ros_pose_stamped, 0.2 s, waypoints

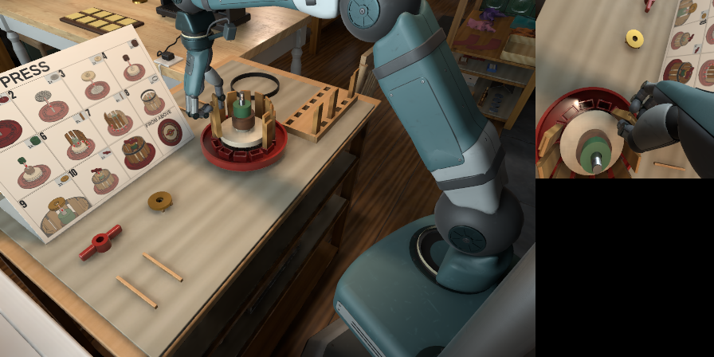R 579 159 154, -2 -61 -80, 1 80 -61, 5, tips 19 58 115, 23 77 95, 4 79 100. Base. Camera -62 453 572, 61 -40 -68, -54 -84 0
pose: {position: {x: 0.5794, y: 0.1591, z: 0.1541}, orientation: {x: -0.006, y: -0.947, z: 0.320, w: 0.009}}
gripper: {position: 0.0049}
thumb: {thumb_x: 0.0194, thumb_y: 0.0582, thumb_z: 0.1151}
index: {index_x: 0.0233, index_y: 0.0775, index_z: 0.0948}
middle: {middle_x: 0.0042, middle_y: 0.0788, middle_z: 0.1000}
base: {forward: 0.0000, left: 0.0000, turn_left: 0.000}

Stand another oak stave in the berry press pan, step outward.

pose: {position: {x: 0.5844, y: 0.1631, z: 0.1301}, orientation: {x: -0.005, y: -0.949, z: 0.316, w: 0.005}}
gripper: {position: 0.0000}
thumb: {thumb_x: 0.0202, thumb_y: 0.0654, thumb_z: 0.1101}
index: {index_x: 0.0233, index_y: 0.0760, index_z: 0.0954}
middle: {middle_x: 0.0042, middle_y: 0.0783, middle_z: 0.1005}
